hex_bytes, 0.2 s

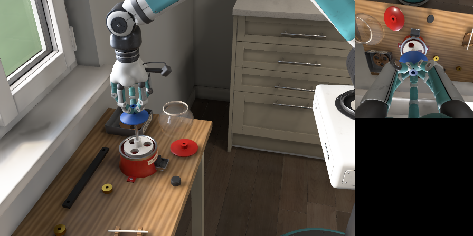R -142 593 909, 0 100 0, -90 0 -44, 13, tips 0 -14 145, 12 -4 145, 8 12 145, -9 13 145, -15 -5 145. Base. Camera 801, -2 57 82, 100 4 0

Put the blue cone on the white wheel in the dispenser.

7FF7FD866800800800FFF80080080080080080081780080B80080080080D8007F3800800800
